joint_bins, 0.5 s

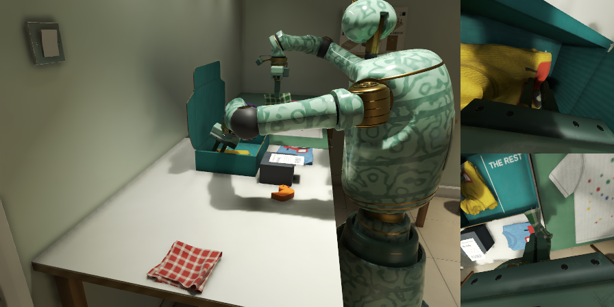R joints 130 41 -97 109 150 -115 95, 472 -172 1015, 0 -1 -100, 18 -98 1, 3. L joints 94 23 -92 90 -154 95 144, 628 102 809, 43 8 -90, 88 17 43, 16. Torso joints 210. Base. Camera 91 1106 1266, 40 -84 -37, -91 -42 0

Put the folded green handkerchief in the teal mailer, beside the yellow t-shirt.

128 128 128 128 128 128 128 7 131 128 128 130 128 131 127 50 128 128 128 128
